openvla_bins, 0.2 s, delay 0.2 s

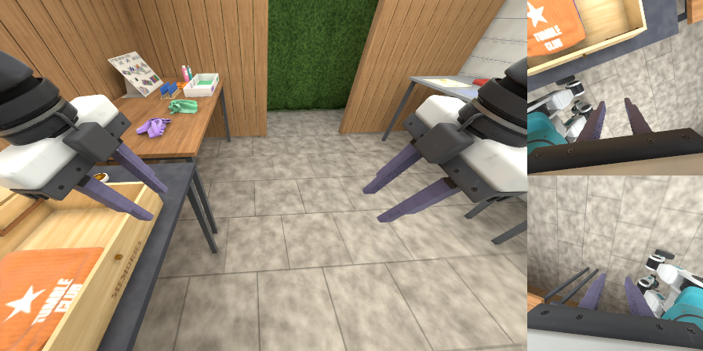R 209 48 316, -18 60 78, 13 80 -58, 46. L -205 46 319, 17 60 78, 14 -80 58, 45. Base. Head 0 42. Camera 1289, 0 -74 -67

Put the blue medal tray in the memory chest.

128 128 128 128 128 128 91 128 128 128 128 128 128 89 124 128 129 128 128
